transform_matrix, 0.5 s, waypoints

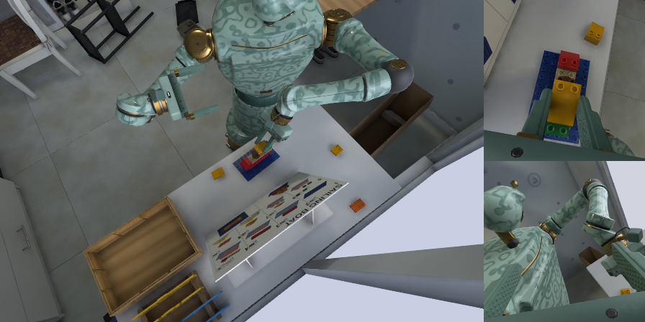R 428 -209 355, -26 96 -11, 94 22 -28, 110. L 506 -68 103, 31 -50 -81, -85 -52 0, 30. Base. Camera 898 -127 942, -38 -2 -93, 11 99 -7
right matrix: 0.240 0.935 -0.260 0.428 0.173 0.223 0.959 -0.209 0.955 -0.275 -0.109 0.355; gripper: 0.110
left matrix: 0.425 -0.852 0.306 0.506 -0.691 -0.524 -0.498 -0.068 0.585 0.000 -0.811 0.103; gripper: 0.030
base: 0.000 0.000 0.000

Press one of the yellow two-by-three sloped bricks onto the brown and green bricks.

right matrix: 0.239 0.936 -0.260 0.428 0.173 0.222 0.959 -0.209 0.956 -0.274 -0.109 0.355
left matrix: 0.428 -0.851 0.306 0.507 -0.692 -0.526 -0.494 -0.068 0.581 0.000 -0.814 0.087; gripper: 0.001
